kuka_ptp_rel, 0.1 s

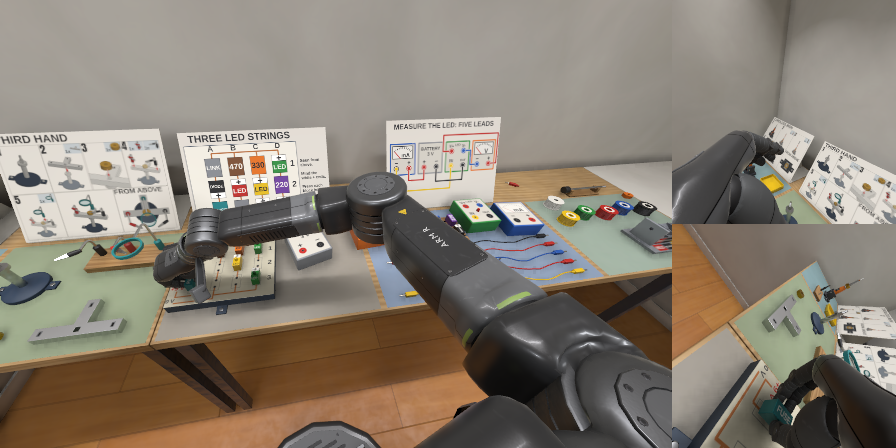R joints 87 7 -99 76 69 -39 -4, 543 126 55, 32 -6 -94, 21 98 2, 12, tips 14 33 124, 23 61 125, 5 60 126, -10 43 56, -22 42 51. L joints 62 75 -11 134 48 -95 99, 435 370 440, 77 -22 -60, -50 -79 -35, 96, tips 15 12 123, 21 -106 124, 4 -106 125, -13 -107 122, -28 -104 102. Torso joints 266. Base. Head -25 40. Camera 99 -34 561, 65 -33 -68, -43 -90 3

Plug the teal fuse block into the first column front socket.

R: PTP_REL {A1 -0.21, A2 -0.07, A3 -0.39, A4 -0.18, A5 -0.21, A6 0.44, A7 0.15}
R: GRIP(0.0)
R: SET_thumb({thumb_x 1.4, thumb_y 7.6, thumb_z -8.0})
R: SET_index({index_x -0.9, index_y -4.6, index_z -3.0})
R: SET_middle({middle_x -0.3, middle_y -4.7, middle_z -4.0})
L: PTP_REL {A1 0.07, A2 -0.03, A3 -0.03, A4 -0.06, A5 0.00, A6 -0.01, A7 -0.05}
